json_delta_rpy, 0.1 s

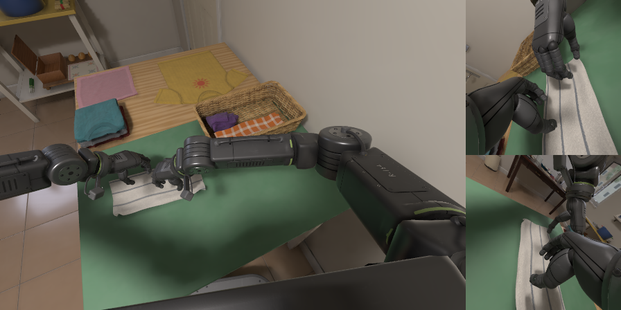R 416 130 872, 3 5 -100, 34 94 5, 38, tips 13 14 104, 18 65 105, 3 65 105, -10 65 102, -23 67 92. L 464 221 870, 3 -3 -100, -62 78 -5, 38, tips 13 -13 104, 18 -64 105, 3 -64 105, -11 -65 102, -23 -67 91. Base. Head -8 55. Camera 125 -8 1412, 57 -8 -82, -14 -99 0

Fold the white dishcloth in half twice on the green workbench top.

{"right": {"position": {"x": -1.3, "y": 8.0, "z": -4.0}, "rotation": {"roll": -0.5, "pitch": 0.2, "yaw": 5.0}}, "left": {"position": {"x": 6.3, "y": -6.6, "z": -3.7}, "rotation": {"roll": 0.5, "pitch": 0.3, "yaw": -5.3}}}
